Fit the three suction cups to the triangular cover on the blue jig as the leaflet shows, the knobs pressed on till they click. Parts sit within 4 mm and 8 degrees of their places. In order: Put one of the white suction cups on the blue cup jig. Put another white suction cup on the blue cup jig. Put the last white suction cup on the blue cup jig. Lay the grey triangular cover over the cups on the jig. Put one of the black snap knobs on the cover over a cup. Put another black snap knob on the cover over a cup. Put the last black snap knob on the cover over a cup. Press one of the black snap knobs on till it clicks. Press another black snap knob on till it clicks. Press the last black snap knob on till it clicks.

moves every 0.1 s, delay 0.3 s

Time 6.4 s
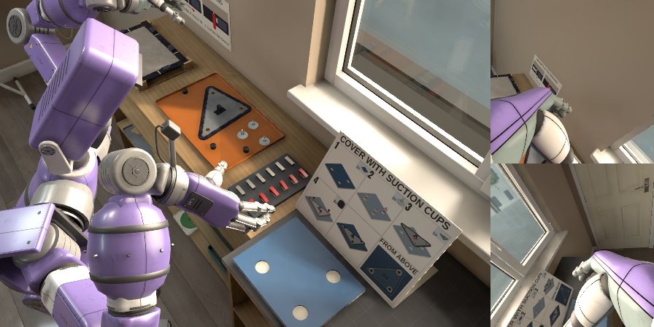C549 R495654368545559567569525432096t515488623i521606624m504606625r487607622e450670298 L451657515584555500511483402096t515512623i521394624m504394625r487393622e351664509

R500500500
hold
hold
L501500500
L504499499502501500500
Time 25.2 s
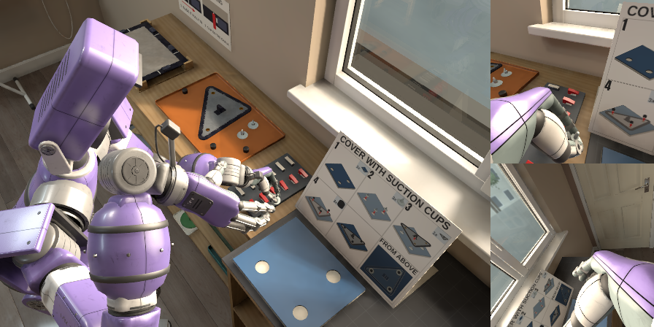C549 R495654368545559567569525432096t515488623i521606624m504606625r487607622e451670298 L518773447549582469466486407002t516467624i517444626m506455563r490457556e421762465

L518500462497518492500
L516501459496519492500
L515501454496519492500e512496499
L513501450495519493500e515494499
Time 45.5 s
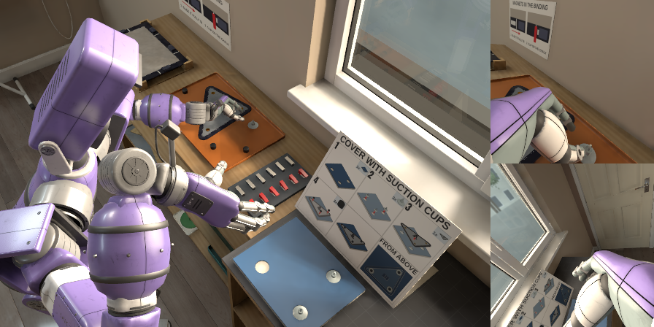C549 R495654368545559567569525432096t515488623i521606624m504606625r487607622e450670298 L488780545573568506509500400014t515474624i515433626m506457574r490460566e381738509

L504503499
L508508499
L513513500
L516516500
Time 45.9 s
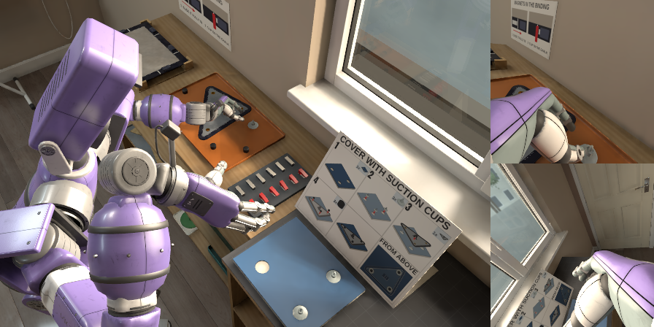C549 R495654368545559567569525432096t515488623i521606624m504606625r487607622e450670298 L488780545574567507509500400014t515474624i515433626m506457574r490460566e381738508

L516517501
L515516501501501500500
L511512501
L507509500
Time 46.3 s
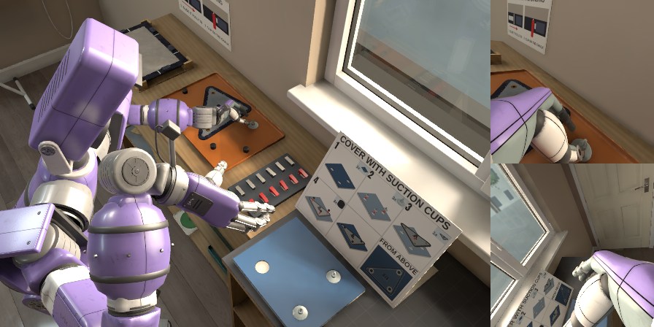C549 R495654368545559567569525432096t515488623i521606624m504606625r487607622e450670298 L494786545574567507509500400014t515474624i515433626m506457574r490460566e386742507

L504504500e505500501
L502501500
hold
Lt500496500i500504500
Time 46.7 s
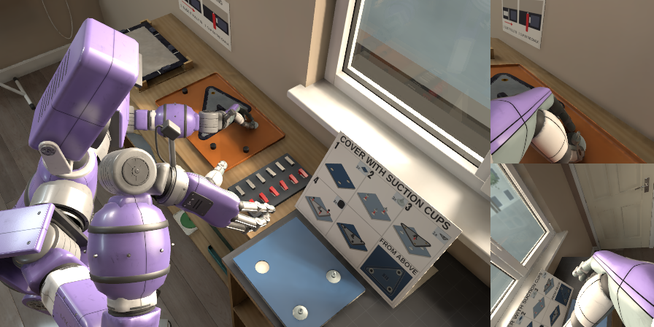C549 R495654368545559567569525432096t515488623i521606624m504606625r487607622e450670298 L498791546574567507508501400014t515474624i515433626m506457574r490460566e392745504

Lt500494500i500506500
Lt500494500
Lt500495500i501506500
Lt500496500i501506500
Lt500496500i501506500
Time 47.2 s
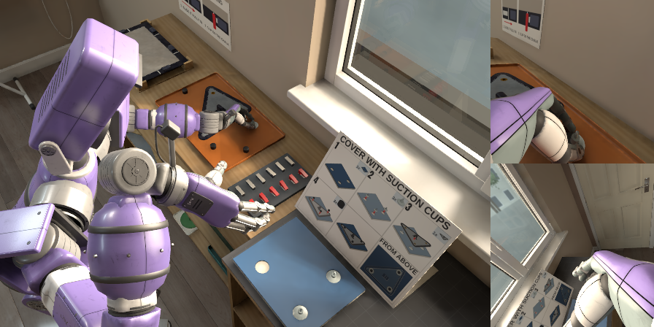C549 R495654368545559567569525432096t515488623i521606624m504606625r487607622e451670298 L498791546574567507508501400010t515471624i515435626m506457574r490460566e392745505

Lt500499500i500502500
Lt500493498i501508497m500500499r500500499
Lt501487495i502514494m500500497r500500497
Li502513495
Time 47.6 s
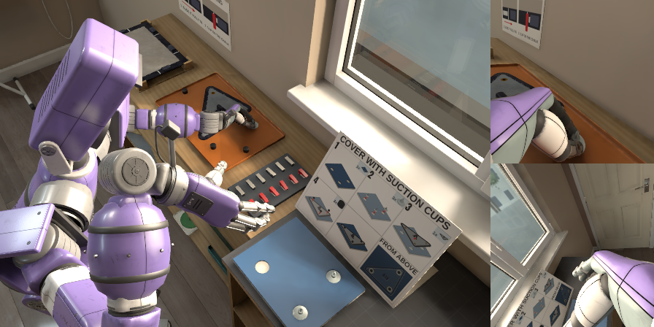C549 R495654368545559567569525432096t515488623i521606624m504606625r487607622e451670298 L498790546574567507508501400003t515467625i516441626m506457574r490460566e392744505

Lt501486496m500500497r500500497
Lm500500497r500500497
Li502512496m500500497
Li502513496m500500497r500500497
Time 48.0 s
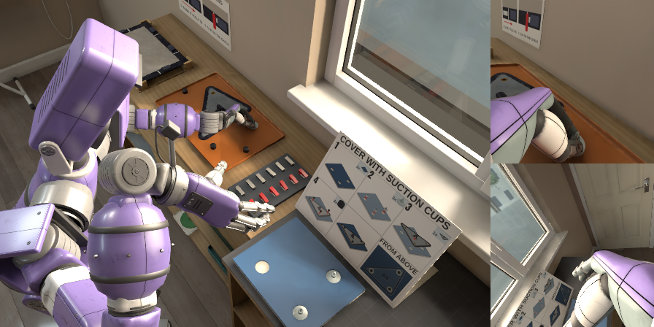C549 R495654368545559567569525432096t515488623i521606624m504606625r487607622e451670298 L498790546574567507508501400002t515467624i516443625m506456572r490460564e392744505

hold
L500499500m500500497r500499497
L500491499
L500482496t500489496i502511496m500500497r500499498
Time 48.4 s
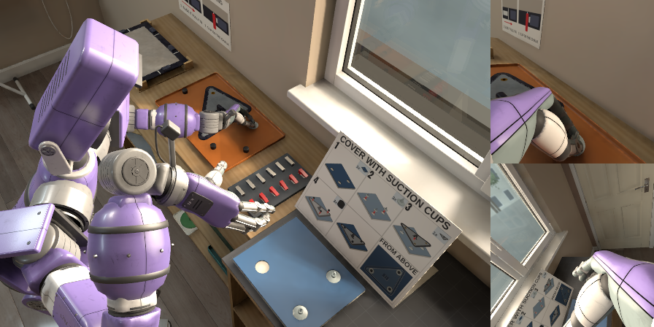C549 R495654368545559567569525432096t515488623i521606624m504606625r487607622e451670298 L498790546574567507508501400002t516466625i516442626m506456568r490460560e392744505

L501474487500503500500t500491497i501508497m500500497r500499498
L501471475500506500500m500499498r500499499
L502473462500510500500r500498499e490488509
L502480452499512500500t501489497i502510497e491491507
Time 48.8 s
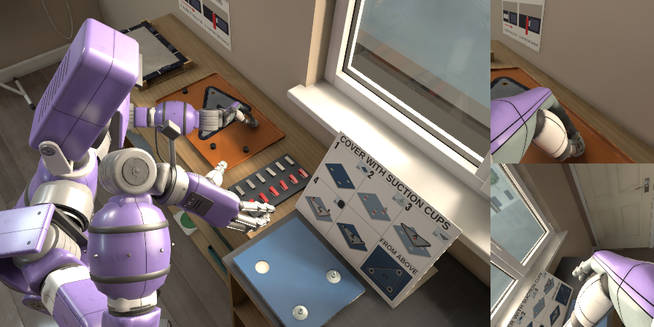C549 R495654368545559567569525432096t515488623i521606624m504606625r487607622e451670298 L498786544574567507508501400002t515466625i516442626m506456565r490459557e392743506

L502489447499513500500t501488496i502512496m500500499e493497502
L502495445500513500500t501486495i502514495e496502497
L503498444500514500500t501488496i502512496e498504496
L503499444500514500500t501492498i502508498e500505495
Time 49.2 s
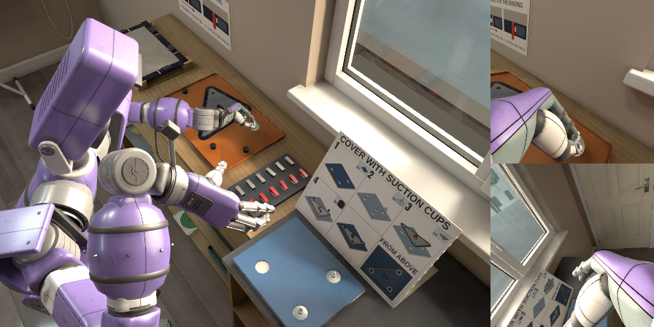C549 R495654368545559567569525432096t515488623i521606624m504606625r487607622e450670298 L499776527574567496494500400003t515466624i516442626m506455564r490457556e388739509

L502501444500514500500t501491498i502509497e502507494
L503500445500514500500e504507494
L502501444499514500500t501491498e507509493
L503499445499514500500t501490497e508509492
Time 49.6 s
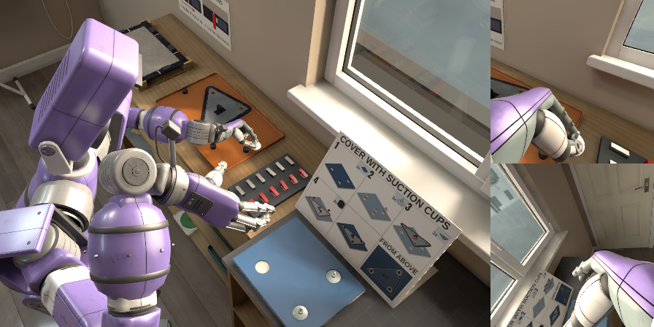C549 R495654368545559567569525432096t515488623i521606624m504606625r487607622e451670298 L500775504571568482475501403003t515466624i517442626m507455563r490457556e387741507

L503500445500514500500e510510491
L503500444500514500500e512510489
L502501445499514500500t501491497i500508497m500500501e513512488
L503499445499514500500e515512487
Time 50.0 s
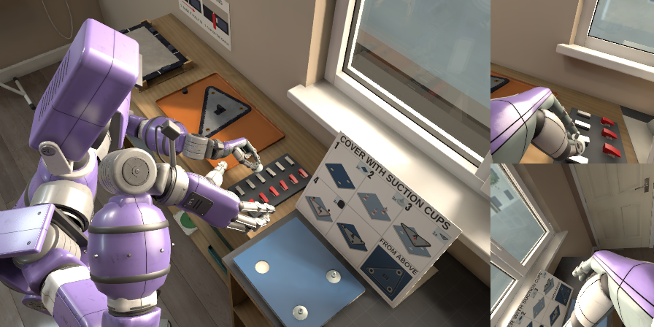C549 R495654368545559567569525432096t515488623i521606624m504606625r487607622e451670298 L501775480566568468456500410003t515466625i517442626m507455563r490457556e389745504

L503500444500514500500e517513485
L503499443500514500500i501510497e519512483
L503501443500514500500t502489497i502511497e519512481
L503500444500514500500t501492498i501509498e520511480
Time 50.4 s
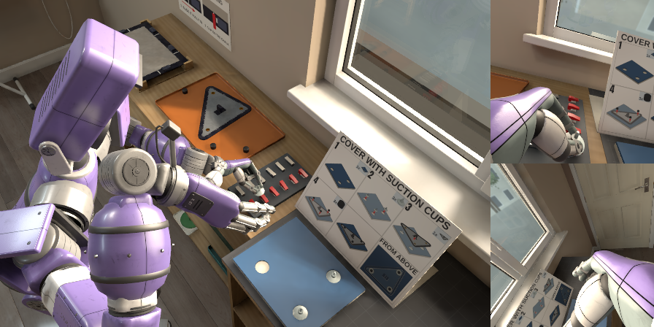C549 R495654368545559567569525432096t515488623i521606624m504606625r487607622e451670298 L503775456559568456440500420003t515466624i516442626m507455563r490457556e395750499

L503500444500514500500t502490497i502510497m500500499e521510479
L503501444499514500500t501491498i501509497e522509478
L503504445499514500500t501489497i502510496e522508477
L503507447500513500500t501488496i502512496e521507476
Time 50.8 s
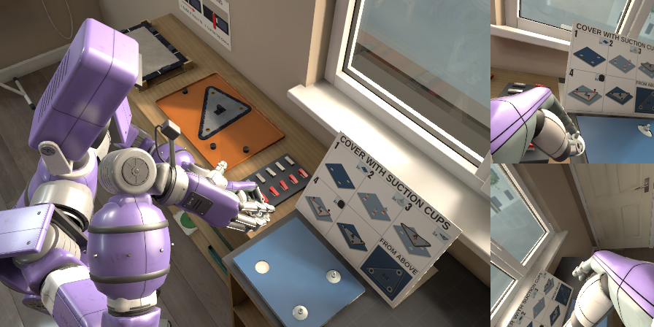C549 R495654368545559567569525432096t515488623i521606624m504606625r487607622e451670298 L504775432549568445425501434003t515466624i516442626m507455564r490457556e403755491

L503511453500512500500t501485495i502513495
L502515462500509500500t501484495i502515495
L501517477499506500500t502483494i503517494
L500514489t502485495i503515495
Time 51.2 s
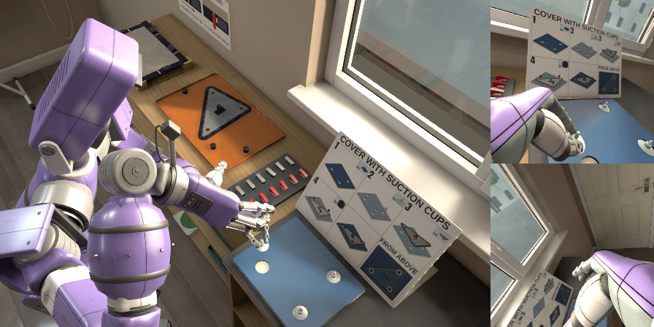C549 R495654368545559567569525432096t515488623i521606624m504606625r487607622e451670298 L505777409538568437414501449002t516466624i516442626m507455563r490457556e412759481

L500509496500501500500t501490497i502510497
Lt501492498i501508497
hold
Li500509497m500500501
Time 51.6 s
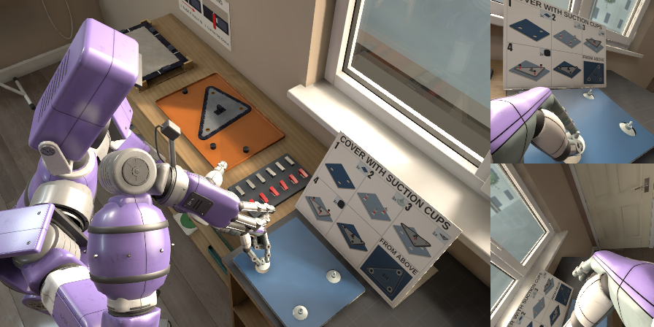C549 R495654368545559567569525432096t515488623i521606624m504606625r487607622e451670298 L505783400533567434410500456002t516466624i517442626m507455563r490457556e415761475

L500500501i500508497
L499502502
L499504502
L499506502
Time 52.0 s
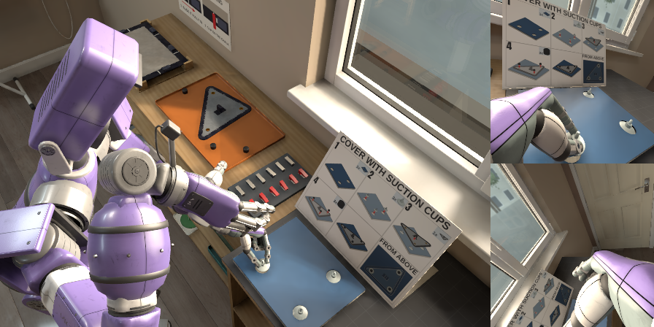C549 R495654368545559567569525432096t515488623i521606624m504606625r487607622e450670298 L505784400533568434410501456003t515466625i516442626m507455563r490457556e415761474

L500507501
L500507500
L500506500
L500505500
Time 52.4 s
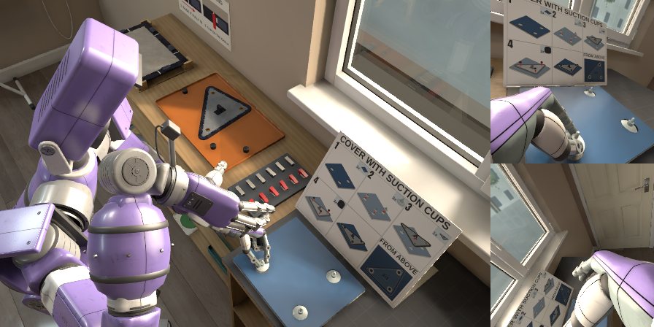C549 R495654368545559567569525432096t515488623i521606624m504606625r487607622e450670298 L505786400533568434410501456003t516466625i516442626m507455564r490457556e414761475

L500504500t501493498i501506498
Lt500498499i500502499
Lt500501500i500499500
L500501501i500499500
